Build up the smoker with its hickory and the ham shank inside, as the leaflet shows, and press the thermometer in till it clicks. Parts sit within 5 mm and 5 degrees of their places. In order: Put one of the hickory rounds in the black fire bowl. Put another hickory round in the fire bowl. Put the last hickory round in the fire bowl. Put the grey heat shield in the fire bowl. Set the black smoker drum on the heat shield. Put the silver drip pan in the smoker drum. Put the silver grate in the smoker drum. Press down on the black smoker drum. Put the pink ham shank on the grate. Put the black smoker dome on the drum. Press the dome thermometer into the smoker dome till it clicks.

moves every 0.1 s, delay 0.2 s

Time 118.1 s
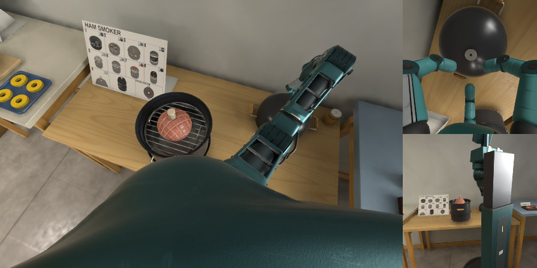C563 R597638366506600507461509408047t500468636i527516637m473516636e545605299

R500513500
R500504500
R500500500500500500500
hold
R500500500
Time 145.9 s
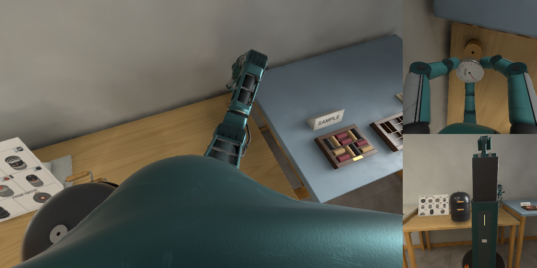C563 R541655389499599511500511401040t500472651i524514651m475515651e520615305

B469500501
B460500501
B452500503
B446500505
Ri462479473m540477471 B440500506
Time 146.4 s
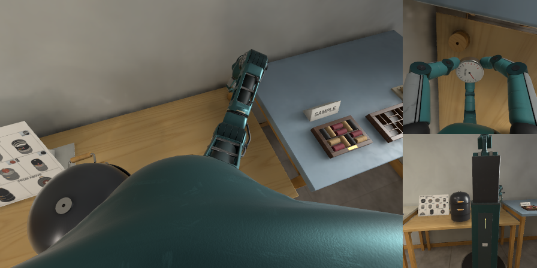C563 R541655389499599511500511401040t500472651i524514651m475515651e520615304

B435500507
B432500508
B429500509
B427499510
B427499510
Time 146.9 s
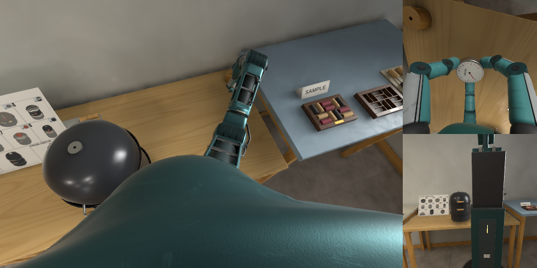C563 R541655389499599511500511401040t500472651i524514651m475515651e520615305

B429500508
B432500506
B436500508
B441499509
Ri461479473m540477470 B447500507
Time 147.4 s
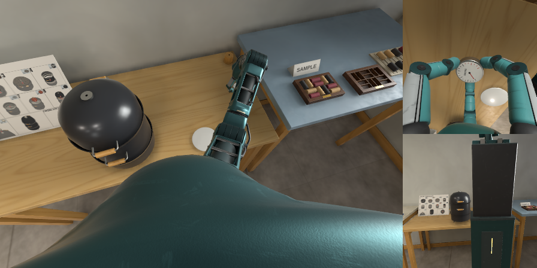C563 R541655389499599511500511401040t500472651i524514651m475515651e519615308

Ri461479473 B454500505
Ri461479473 B462500504
Ri461479473 B471500505
Ri461479473 B480500503
Ri461479473 B489500501
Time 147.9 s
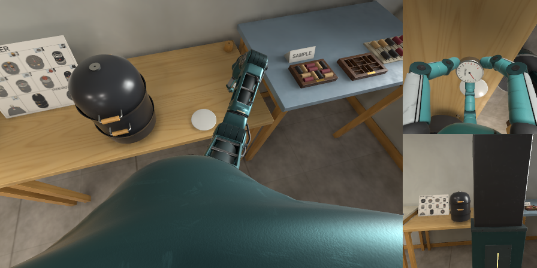C563 R541655390499599511500511401040t500472651i524514651m475515651e520615306

Ri461479473
Ri461479473
Ri461479473
Ri461480473
Ri461480473
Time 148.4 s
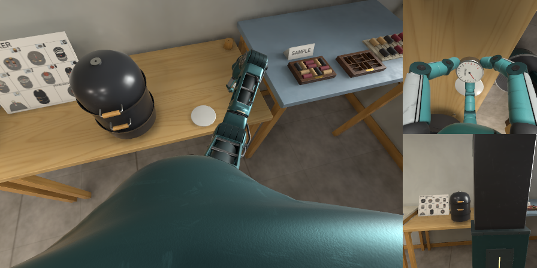C563 R541655389499599511500511401040t500472651i524514651m475515651e520615304

Ri461480473
Ri461480473
Ri461480473
Ri461480473
Ri461480473
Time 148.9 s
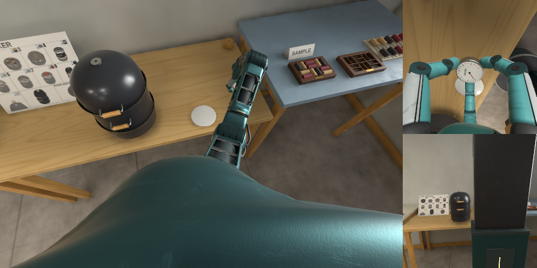C563 R541655389499599511500511401040t500472651i524514651m475515651e520615305

R499497499i461480473
R494485499500498500500i461480473
R486471498500496500500i461480473
R475462496500493500500i461480473
R465461494500491500500i461480473
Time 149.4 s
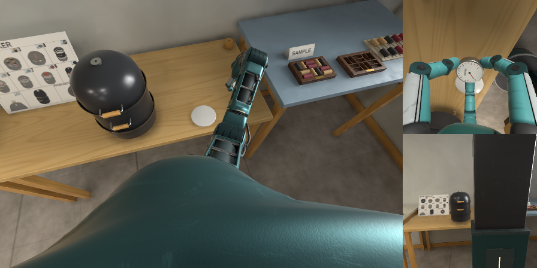C563 R539651389499599511502511401040t500472651i524514651m475515651e519615305

R458463493500490500500i461480473
R455465492499490500500i461480473
R454467492499489500500i461480473
R454469492499488501500i461480473
R453470492499487501500i461480473
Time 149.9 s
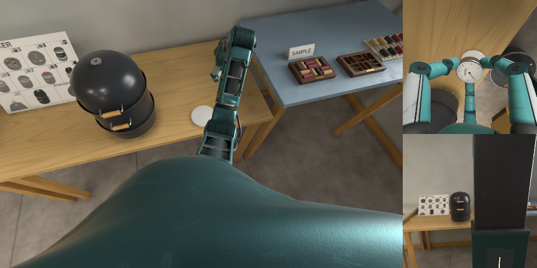C563 R520632385498599511518512402040t500472651i524514651m475515651e513614308

R453470492499487500500i461480473
R452470492500486500500i461480473
R453470491500486501500i461480473
R453470492499486501500i461480473
R453470492499486500500i461480473
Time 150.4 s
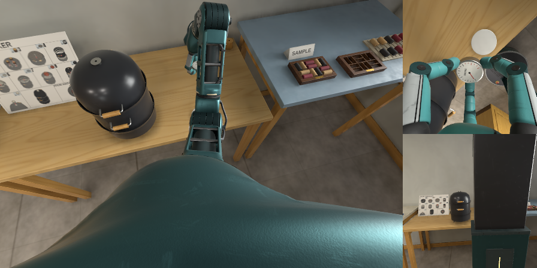C563 R495616381495599510541512409040t500472651i524514651m475515651e504610313

R453470492499486500500i461480474
R453470491500486500500i461480474
R453470491500486501500i461480474
R453470492500486501500i461480473
R453470492500487500500i461480474
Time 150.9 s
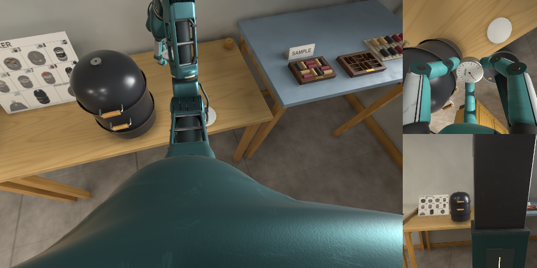C563 R470600376493599508562511423040t500472651i524514651m475515651e491600320

R453471492500487500500i461480474
R453472492500488501500i461481474
R452473491500488501500i461481474
R451474491500489500500i461481474
R450476491500490500500i461481474
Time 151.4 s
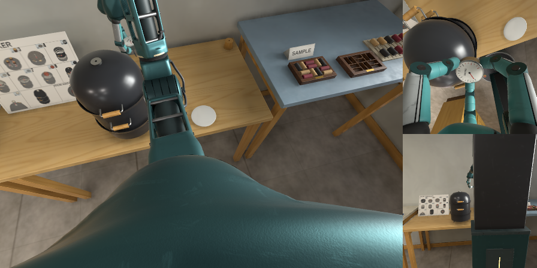C563 R446585372491599506579511439040t500472651i524514651m475515651e477587323

R450483491500491501500i461481474
R453491492500492501500i461481474
R466504494500494500500i461481474
R481513497501496500500i461481474
R493512499i461481474
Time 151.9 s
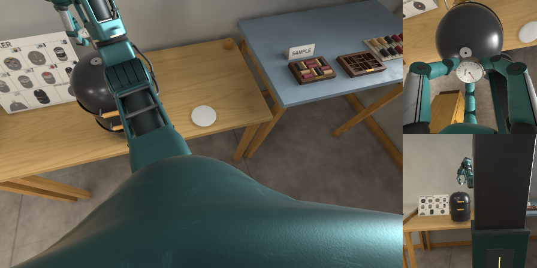C563 R420577367490599504588511454040t500472651i524514651m475515651e461574322

R499504500i461481474
R501500500500500501500i461481474
Ri461481474
Ri461481474
Ri461481474
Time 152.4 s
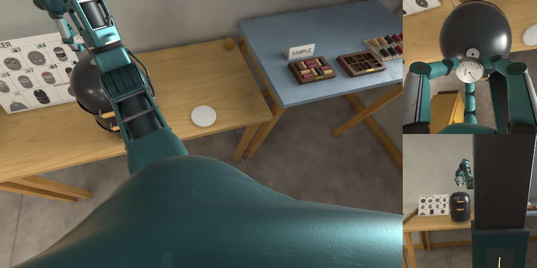C563 R417580366489599504589511456040t500472651i524514651m475515651e459576320

R500502500i461481474
R500505501i461481474
R500506501i461481474
R501505500i461481474
R501505500i461481474
R500505500i461481474
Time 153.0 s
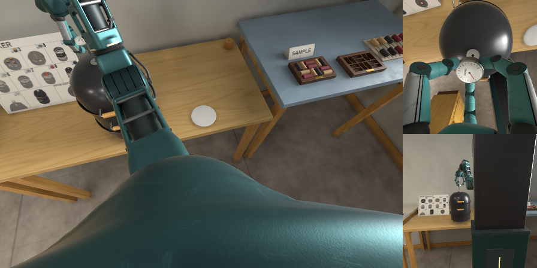C563 R417582367489599504589511456040t500472651i524514651m475515651e459578319

R500505500i461481474
R500505500i461481474m541477469
R500506500i461481474m541477469
R500506500i461481474m541477469
R500505500i461481474m541477469
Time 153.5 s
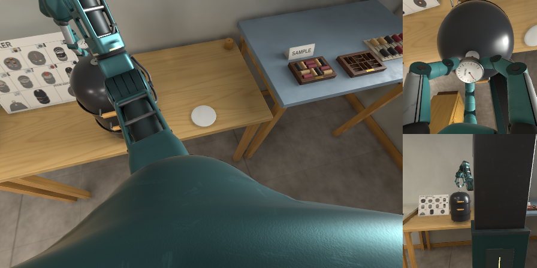C563 R417585367489599504589511456040t500472651i524514651m475515651e459580319

R500505500i461481474m541477469
R500505499i461481474m541477469
R500506499i461481474m541477469
R500506500i461481474m541477469
R500505500i461481474m541477469
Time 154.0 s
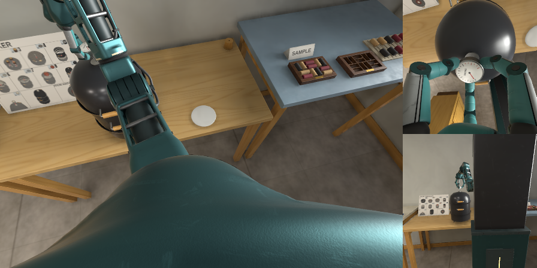C563 R417588367489599504589511456040t500472651i524514651m475515651e460582318

R500506500i461481474m541477469
R499507500i461481474m541477469
R499508501i461481474m541477469
R499509501i461481474m541477469
R500507500i461482474m541477469
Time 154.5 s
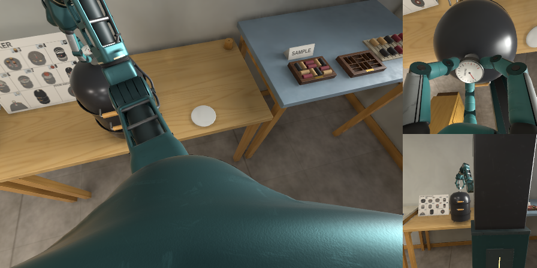C563 R417590367489599505589512456040t500472651i524514651m475515651e460585318

R500508500i461482474m541477469
R499510501i461482474m541477469
R499512501i461482474m541477469
R499514501i461482474m540478470
R499514501i461482475m540477470
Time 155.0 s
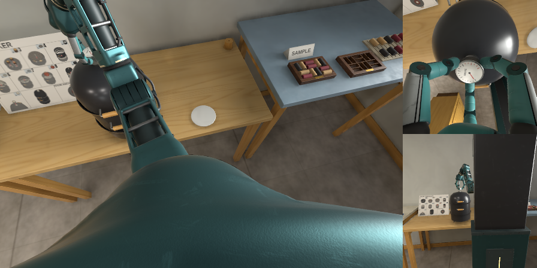C563 R417592367489599505589512456040t500472651i524514651m475515651e460586318

Ri461482474
Ri461482474
Ri461482474
Ri461482475
Rt500524489i469485483m533482480
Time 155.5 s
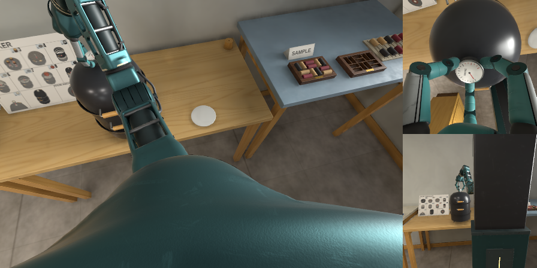C563 R417595367489599505589512456040t500472651i524514651m475515651e460588317

R499502500t500509497i488495496m512493495
R499501500t500499500i500500501m500500501
R499500500t500499500i501500500m499500500
Rt500499500i501501500m499500500
R500500500t500499499i501501499m499501499
Rt500496500i504502500m497502500
Rt500494500i505503500m496503500
Rt500495501i504502501m497502501
R500497500m498501501
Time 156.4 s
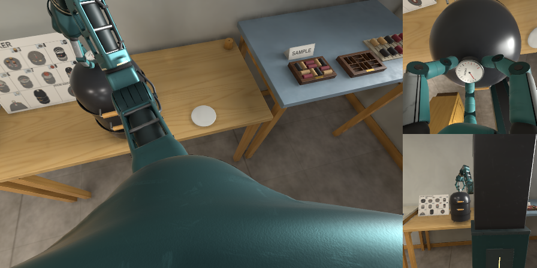C563 R417595367489599504589511456050t500467651i529517651m471517651e461587317

R499486498502499500500t500499501i501501501
R496473495504497501500
R491464488506495503500
R486462480508493504500
R480468471509492504500
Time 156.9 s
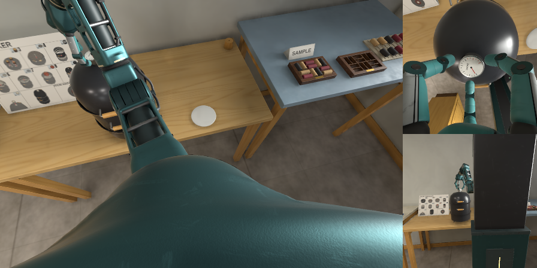C563 R416589366489599507590513458057t500463652i532519653m468518652e459585317

R475476466508492504500
R471485462507492503500
R470491461505492503500
R471497461504492502500
R473502463503493502500
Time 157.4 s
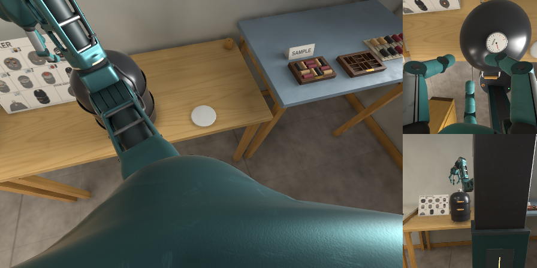C563 R405574351480596519593525473057t500463652i532519653m468518652e450582312

R480509472502495502500
R488512483501497502500
R495509493500498501500
R499504499500499500500
hold
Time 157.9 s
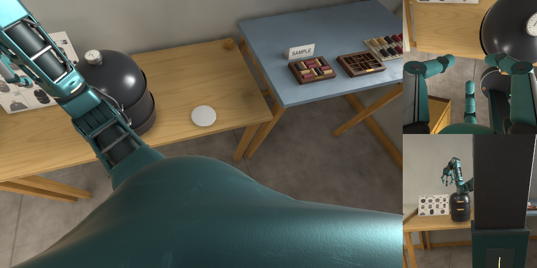C563 R393576335474594522594530484057t500463652i532519653m468518652e443588303

R500500500
hold
hold
hold
hold
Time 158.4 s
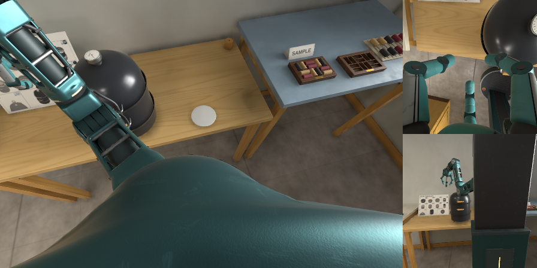C563 R393577335474594522594530485057t500463652i532519653m468518652e442589302

hold
hold
hold
hold
hold
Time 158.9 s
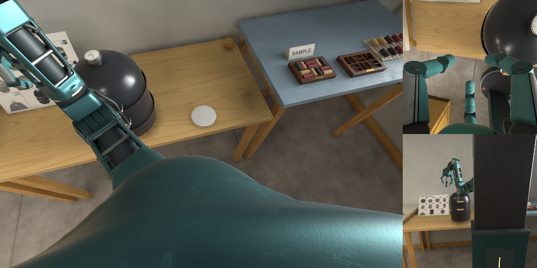C563 R393577335474594522594530485057t500463652i532519653m468518652e442589302

done
